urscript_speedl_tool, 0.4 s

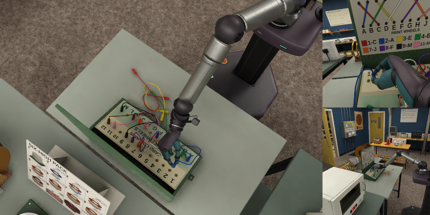R 44 1232 181, 22 62 -76, -80 -33 -49, 1, tips 15 35 124, 17 57 126, 7 45 63, -10 43 56, -21 42 51. Base. Camera 2192, -1 95 32, 100 1 0

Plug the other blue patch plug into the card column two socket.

speedl(in_tool([-0.008, 0.003, 0.010, 0.00, 0.00, 0.00]), a=5)
rq_move(254)
set_thumb([-0.005, -0.022, 0.010])
set_index([-0.003, 0.014, 0.007])
set_middle([0.000, 0.000, 0.000])
set_ring([0.000, 0.000, 0.000])
set_little([0.000, 0.000, 0.000])
set_base([0.000, 0.000, 0.000])
